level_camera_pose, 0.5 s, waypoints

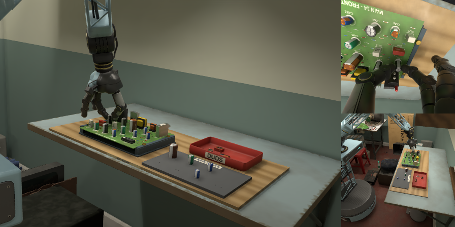R -192 341 1204, 10 96 26, -88 -4 47, 12, tips 0 -19 175, 30 94 176, 0 17 178, -30 94 176. Base. Camera 1213, 2 26 97, 100 -8 0
R452585551510596526412496547012t500500500i500500500m500500500r500500500 B500500500

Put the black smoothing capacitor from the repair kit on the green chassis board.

R452587551510596525412497547000t500522490i500502499m500466482r500502500 B501500500
